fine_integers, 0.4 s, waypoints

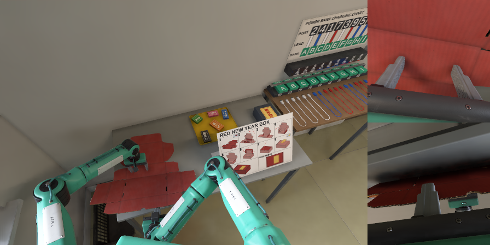R 395 101 883, 81 1 -59, -1 100 -1, 0. L 647 210 817, -8 0 -100, -1 100 1, 79. Base. Camera 101 -42 1872, 63 -3 -78, -12 -99 -5
39519,10122,88283,-194,21986,27,0,64678,21016,81686,212,-30586,-69,7937,0,0,0

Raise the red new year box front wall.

37112,10203,80483,-196,21961,56,0,59828,22591,84686,157,-30596,-159,9950,-14,48,2
